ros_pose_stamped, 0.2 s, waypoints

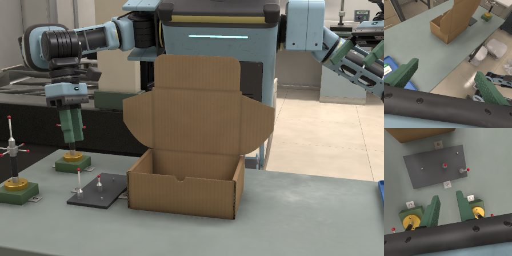R 579 -284 126, 20 17 -96, 98 -10 19, 32. L 356 346 288, 45 -64 -63, -86 -50 -10, 110. Base. Camera 1568 142 452, -95 -15 -28, -16 99 1
right_pose: {position: {x: 0.5785, y: -0.2842, z: 0.1261}, orientation: {x: 0.729, y: 0.671, z: 0.135, w: 0.004}}
right_gripper: {position: 0.0324}
left_pose: {position: {x: 0.3558, y: 0.3457, z: 0.2880}, orientation: {x: 0.772, y: -0.468, z: 0.394, w: 0.174}}
left_gripper: {position: 0.1100}
base: {forward: 0.0000, left: 0.0000, turn_left: 0.000}

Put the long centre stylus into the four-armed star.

right_pose: {position: {x: 0.6146, y: -0.2660, z: 0.1154}, orientation: {x: 0.641, y: 0.764, z: 0.072, w: 0.012}}
left_pose: {position: {x: 0.3557, y: 0.3458, z: 0.2880}, orientation: {x: 0.772, y: -0.467, z: 0.394, w: 0.174}}
base: {forward: 0.0001, left: 0.0001, turn_left: 0.000}
